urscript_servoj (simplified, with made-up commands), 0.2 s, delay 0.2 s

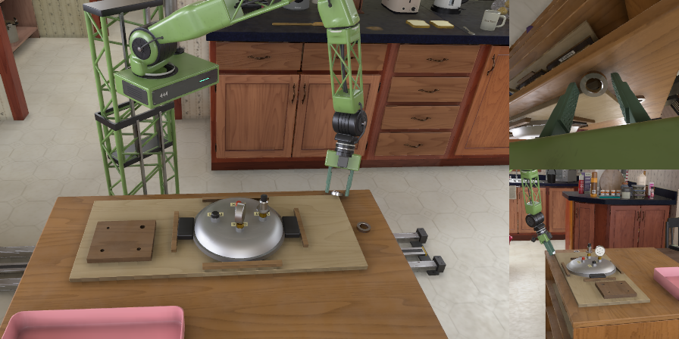R joints -15 59 107 -75 28 149, 850 102 14, 20 -42 -89, 88 47 -2, 55. Torso joints 816. Base. Camera 1382 -1003 889, -52 65 -55, 76 65 4
servoj([-0.2678, 1.0366, 1.8734, -1.3160, 0.4917, 2.6090])
rq_move(121)
set_torso([0.816])
set_base([0.000, 0.000, 0.0000])

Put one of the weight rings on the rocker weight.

servoj([-0.2691, 1.0384, 1.8727, -1.3212, 0.4961, 2.6151])
rq_move(242)
set_base([0.000, 0.000, 0.0003])
